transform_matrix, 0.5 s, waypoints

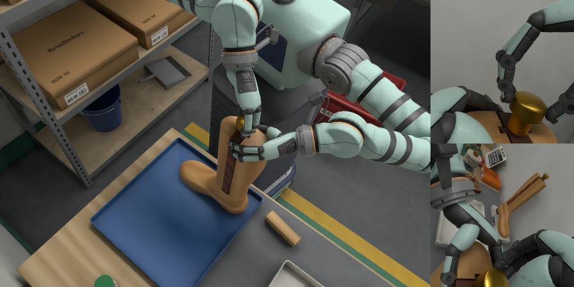R 406 229 399, 0 -1 -100, 48 87 0, 31, tips 12 19 105, 18 62 105, 3 63 105. L 407 235 348, 16 -90 -41, -98 -17 0, 50, tips 13 -9 105, 18 -70 105, 4 -71 106. Camera 739 477 934, -39 -38 -84, -75 65 6
right matrix: -0.875 0.485 0.004 0.406 0.485 0.875 -0.008 0.229 -0.007 -0.005 -1.000 0.399; gripper: 0.031; thumb: 0.012 0.019 0.105; index: 0.018 0.062 0.105; middle: 0.003 0.063 0.105
left matrix: 0.075 -0.985 0.157 0.407 -0.399 -0.174 -0.900 0.235 0.914 0.004 -0.405 0.348; gripper: 0.050; thumb: 0.013 -0.009 0.105; index: 0.018 -0.070 0.105; middle: 0.004 -0.071 0.106

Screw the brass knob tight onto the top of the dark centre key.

right matrix: -0.989 -0.150 -0.002 0.406 -0.150 0.989 0.003 0.231 0.002 0.003 -1.000 0.399; gripper: 0.013; thumb: 0.013 0.031 0.102; index: 0.018 0.054 0.104; middle: 0.003 0.060 0.105
left matrix: 0.082 -0.983 0.165 0.406 -0.397 -0.184 -0.899 0.235 0.914 0.008 -0.406 0.348; gripper: 0.035; thumb: 0.015 -0.047 0.094; index: 0.018 -0.045 0.100; middle: 0.003 -0.057 0.103
